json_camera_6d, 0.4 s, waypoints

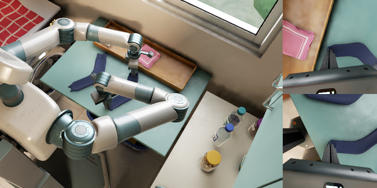R -178 63 1461, -3 46 89, 86 -44 25, 3. L -45 -117 1561, -5 51 86, -8 85 -51, 2. Base. Camera 2205, 5 -47 -88
{"right": {"position": [-0.178, 0.063, 1.461], "rotation": [-0.502, -0.776, 0.382, 0.864, -0.435, 0.253], "gripper": 0.003}, "left": {"position": [-0.045, -0.117, 1.561], "rotation": [0.995, 0.097, 0.001, -0.083, 0.855, -0.512], "gripper": 0.002}, "base": [0.000, 0.000, 0.000]}

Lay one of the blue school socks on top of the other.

{"right": {"position": [-0.194, 0.016, 1.393], "rotation": [-0.502, -0.776, 0.382, 0.864, -0.436, 0.252], "gripper": 0.005}, "left": {"position": [-0.060, -0.165, 1.492], "rotation": [0.995, 0.096, 0.002, -0.082, 0.854, -0.513], "gripper": 0.001}, "base": [0.000, 0.000, 0.000]}
